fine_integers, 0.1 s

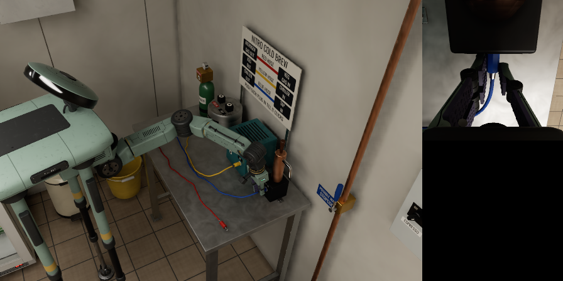R 705 -441 64, 20 -4 -98, -20 -98 0, 17. Base. Camera -151 -1153 1328, 47 58 -67, 78 -63 0
70502,-44067,6361,30885,-3088,3171,1656,0,0,0

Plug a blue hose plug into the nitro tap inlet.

70424,-44004,6361,30902,-3048,3151,823,0,0,0
